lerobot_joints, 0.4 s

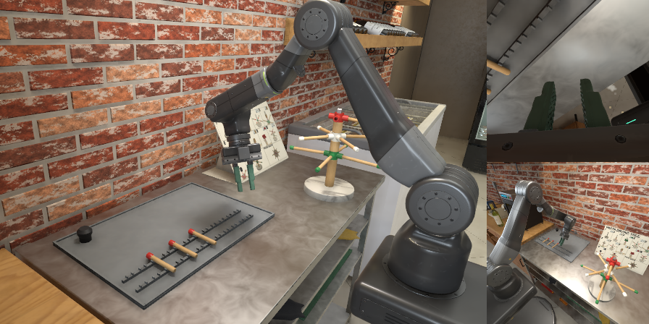R joints -1 50 71 12 81 37, 549 -12 149, -38 19 -90, -63 -77 10, 26. Torso joints 539. Base. Camera 18 759 577, 54 -76 -35, -81 -59 5
{"j1.pos": -0.8, "j2.pos": 50.0, "j3.pos": 71.5, "j4.pos": 11.6, "j5.pos": 81.4, "j6.pos": 37.2, "grip.pos": 23, "t1.pos": 538.8, "forward.pos": 0.0, "left.pos": 0.0, "turn_left.pos": 0.0}

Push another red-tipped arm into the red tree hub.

{"j1.pos": -11.7, "j2.pos": 58.6, "j3.pos": 63.8, "j4.pos": 9.1, "j5.pos": 81.1, "j6.pos": 22.7, "grip.pos": 23, "t1.pos": 538.8, "forward.pos": -0.2, "left.pos": -0.2, "turn_left.pos": 0.0}
